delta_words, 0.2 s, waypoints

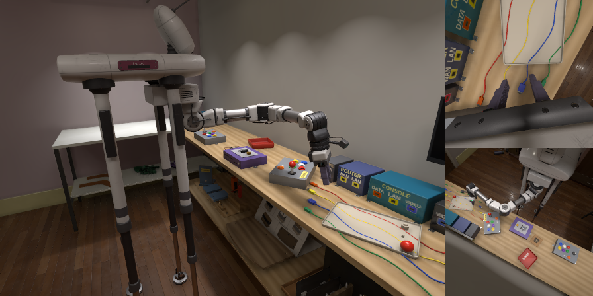R 380 407 845, 23 96 -12, -48 1 -88, 44. Base. Camera 525, -1 31 95, 100 3 0

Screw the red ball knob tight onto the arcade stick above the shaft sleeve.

R right 0 B500469500
